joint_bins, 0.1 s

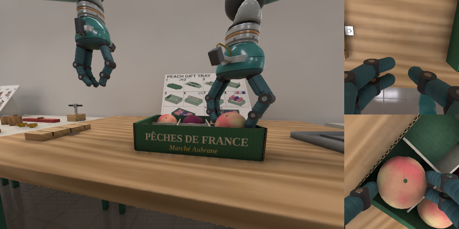R joints 147 56 -104 112 113 -69 31, 455 -56 77, 3 4 -100, 68 73 4, 55, tips 0 -37 145, 12 36 147, -12 35 147. L joints 123 92 -66 112 -68 103 -38, 453 293 171, 1 0 -100, 1 -100 0, 15, tips 0 17 146, 12 -16 147, -12 -15 147. Torso joints 333. Base. Camera 179 20 115, 97 21 -12, 21 -98 0

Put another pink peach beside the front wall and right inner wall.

128 127 127 128 127 129 129 83 128 125 129 128 131 128 128 131 128 128 128 128 128 128 128 128 31 128 128 128 128 128 128 128 128 128 128 128 128 128
